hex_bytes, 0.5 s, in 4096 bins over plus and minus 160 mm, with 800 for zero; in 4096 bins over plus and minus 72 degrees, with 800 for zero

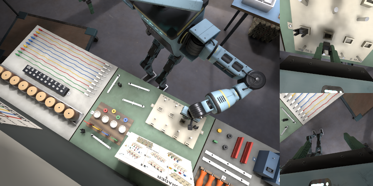R -313 726 766, 0 100 0, -66 0 75, 110. L 295 1035 170, 0 100 0, -87 0 49, 24. Base. Camera 1107, 0 95 31, 100 0 0

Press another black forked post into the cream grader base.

8008008008008008000008F3808868800800800FF8800800800
